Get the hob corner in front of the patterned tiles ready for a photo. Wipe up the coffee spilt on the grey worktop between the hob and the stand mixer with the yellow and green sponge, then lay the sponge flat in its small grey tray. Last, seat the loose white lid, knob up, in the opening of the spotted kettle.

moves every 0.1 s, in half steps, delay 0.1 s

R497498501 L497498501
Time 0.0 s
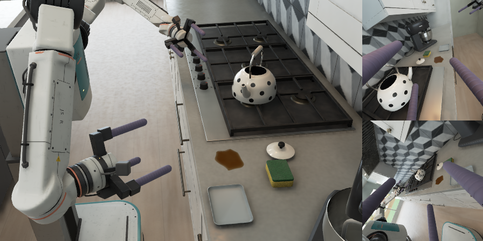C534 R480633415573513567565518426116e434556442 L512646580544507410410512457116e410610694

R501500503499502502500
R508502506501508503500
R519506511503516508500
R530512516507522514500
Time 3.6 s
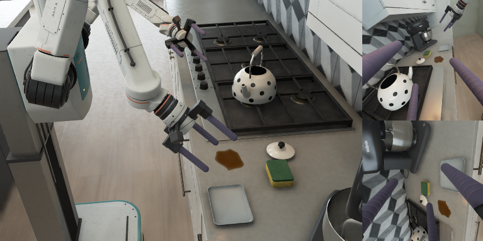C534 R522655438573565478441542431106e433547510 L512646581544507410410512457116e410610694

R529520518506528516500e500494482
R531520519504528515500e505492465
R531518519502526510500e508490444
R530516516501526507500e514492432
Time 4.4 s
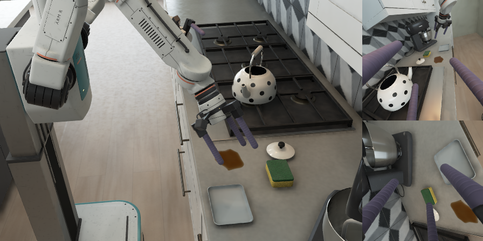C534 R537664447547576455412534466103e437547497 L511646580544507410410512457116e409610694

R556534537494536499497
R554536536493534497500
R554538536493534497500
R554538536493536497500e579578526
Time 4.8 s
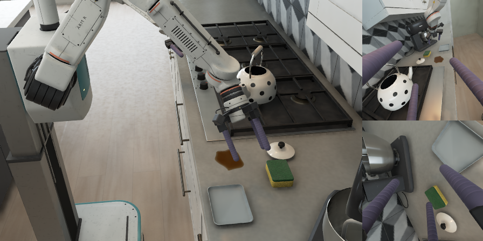C534 R550672456533573440406533489100e454558506 L512646581544507410410512457116e409610694

R552536535491534496497e576582516
R551534533491532496500e573584505
R547530531493530497500e566588504
R541528526495528497500
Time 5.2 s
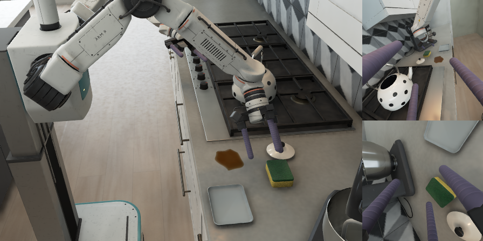C534 R562680464517569429407535512097e470575510 L512646581544507410410512457116e409610694

R538526527495526497500
R531520523495520497500
R521516516496514498500
R511508510497508496500
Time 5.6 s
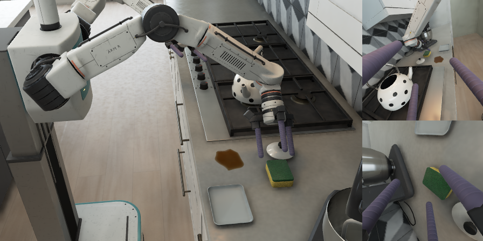C534 R570686470504566425411537527097e480593512 L512646581544507410410512457116e409610694

R504500502499504497500
hold
hold
hold
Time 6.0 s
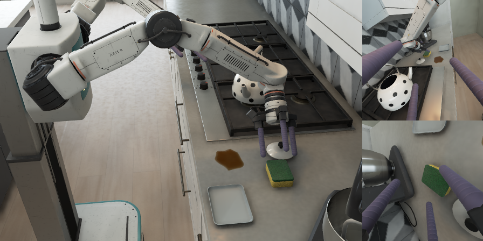C534 R571687471503565424412538530097e482598512 L511646581544507410410512457116e409610694

hold
hold
R496498494
hold
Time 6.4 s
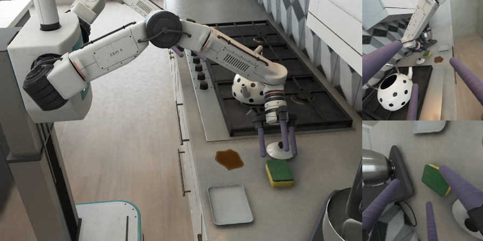C534 R571687471503565424412538529097e482598512 L512646581544507410410512457116e409610694

R495498496
hold
hold
R498506490
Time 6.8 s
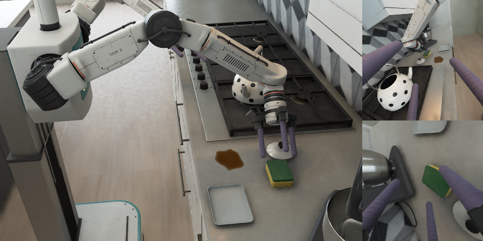C534 R571687471503565424412538529097e482598512 L512646581544507410410512457116e409610694

R498516481
R498528471
R499538464
R499542469
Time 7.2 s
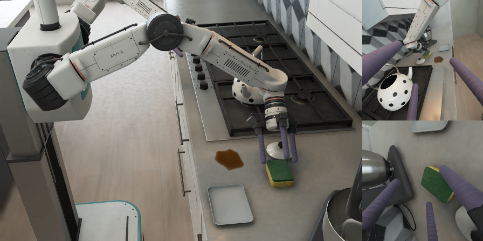C534 R571690467503565424412538529097e483600510 L512646581544507410410512457116e409610694

R499538478500500500489
R498526486
R496514489501498498460
R496506494501498498461
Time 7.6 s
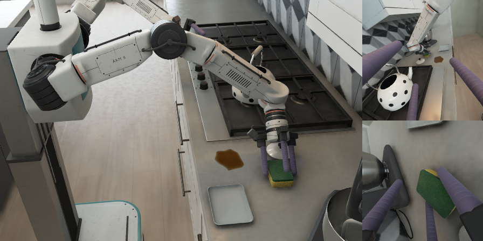C534 R571699462502565424412538529081e485605508 L512646581544507410410512457116e409610694

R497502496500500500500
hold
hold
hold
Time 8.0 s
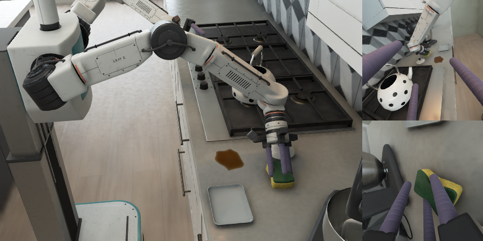C534 R571700462503565424412538529049e486605507 L512646581544507410410512457116e409610694

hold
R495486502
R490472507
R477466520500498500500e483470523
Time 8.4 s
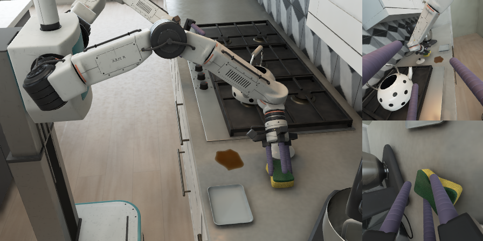C534 R571698462503565424412538529049e485604508 L512646580544507410410512457116e409610694

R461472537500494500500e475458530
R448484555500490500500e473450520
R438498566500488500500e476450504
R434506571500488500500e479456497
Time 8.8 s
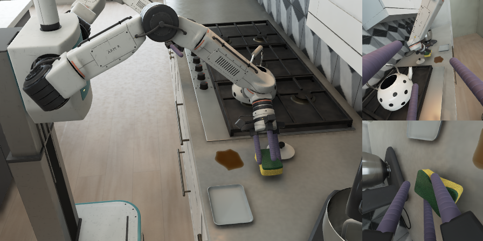C534 R562693472508565424411538524054e480593512 L512646581544507410410512457116e409611694

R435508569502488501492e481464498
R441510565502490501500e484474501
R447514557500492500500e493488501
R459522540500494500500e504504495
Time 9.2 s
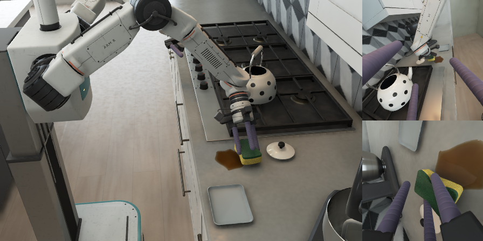C534 R549696488515565425409538516053e474583513 L512646580544507410410512457116e409610694

R473528525500496500504
R486526511502500501505
R493518506
R495512502
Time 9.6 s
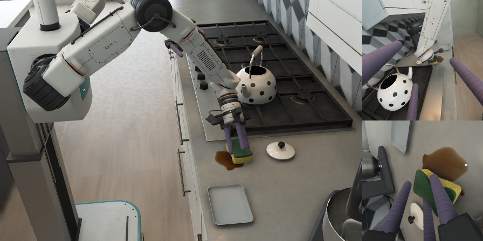C534 R544700493516565426409538514049e475584513 L512646581544507410410512457116e409610694

hold
hold
hold
hold
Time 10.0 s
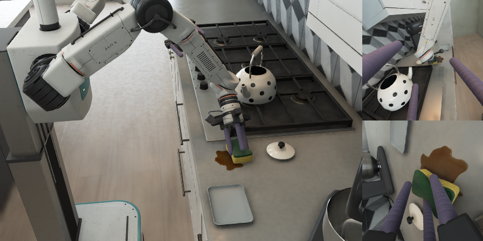C534 R544701493516565426409538514048e475585513 L512646581544507410410512457116e409610694

hold
R488502497
R476502495
R459502489
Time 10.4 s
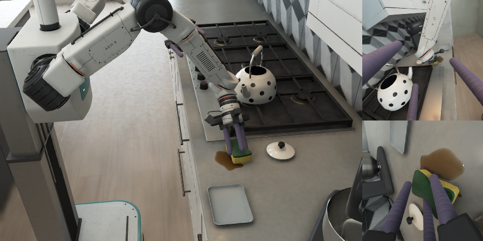C534 R543701493516565426409539514048e475585513 L512646581544507410410512457116e409610694

R443502485499500502500
R433502482
R431504481
R440502477
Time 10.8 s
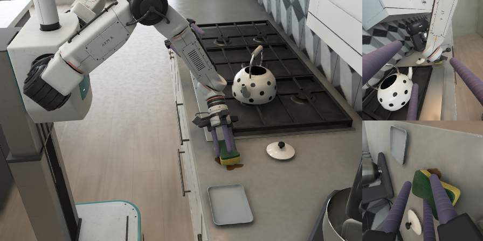C534 R531701491517565426409539513048e472579512 L512646581544507410410512457116e409610694

R453502469
R474504457
R499502446e506500483
R526502459e512510488
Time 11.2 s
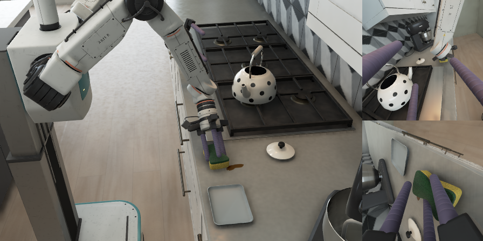C534 R524701486517565426409538513048e469575510 L511646581544507410410512457116e409610694

R546502482e518522495
R558502498e522530501
R563502507e522534504
R566502511e524536505
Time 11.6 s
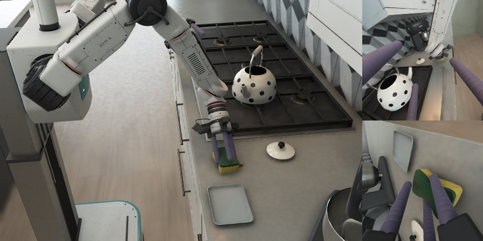C534 R534701482515565426408537514048e472578508 L512646580544507410410512457116e410610694

R562500509e522536504
R553490505e514524502
R541478497
R516460481
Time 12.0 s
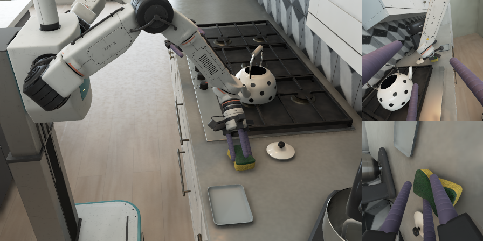C534 R546700484515565426408538514048e476584508 L512646581544507410410512457116e409610694

R494448462
R478452443500502500500
R472466432500504500500
R479478442500504500500
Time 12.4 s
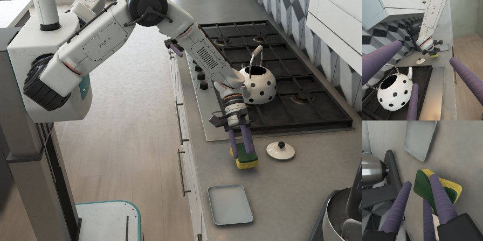C534 R545691475515565426409538514048e473577503 L511646581544507410410512457116e409610694

R486486463
R492492483
hold
hold
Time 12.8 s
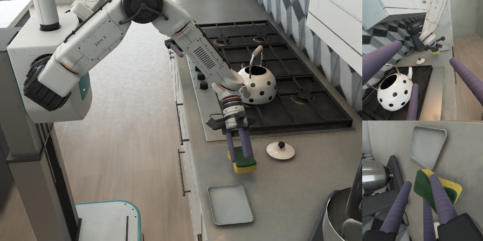C534 R542688468514565425409538516048e470572498 L512646581544507410410512457116e409610694

hold
R492500483
R487502465
R479506442e497494479
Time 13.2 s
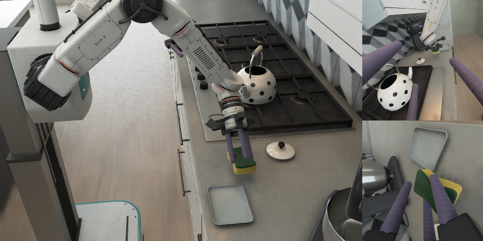C534 R542689467514565425409538516048e470572498 L512646581544507410410512457116e409610694

R470508422e495490469
R464508408e495488458
R463508403e496490456
R466512411e499496460
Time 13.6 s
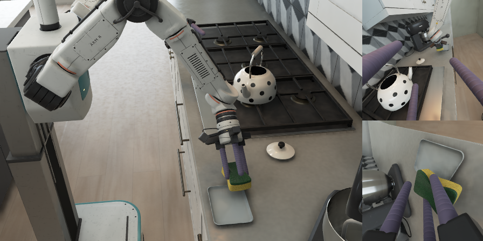C534 R535691449514565425409538516048e469569491 L512646580544507410410512457116e409610694

R471518425e503504466
R480526449e512514479
R487532472e518522491
R493528486e519522498
